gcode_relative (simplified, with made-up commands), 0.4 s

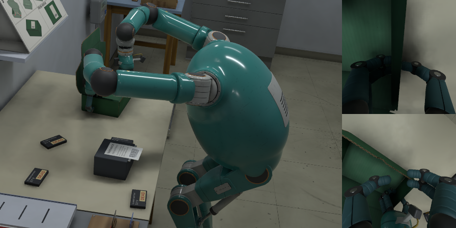R 408 53 107, -7 0 -100, -64 77 4, 30, tips 0 -24 130, 12 23 130, -12 23 131. L 518 118 14, 0 -10 -99, -1 99 -10, 4, tips 0 10 128, 12 -11 130, -12 -11 129. Base. Camera -104 1819 972, 15 -87 -46, -97 -23 11

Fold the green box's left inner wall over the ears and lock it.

T1 G91 G1 X4.9 Y28.8 Z-12.0 A-0.3 B0.6 C0.2 S29.7
T2 G91 G1 X0.0 Y0.0 Z0.0 A0.0 B0.0 C0.0 S0.0
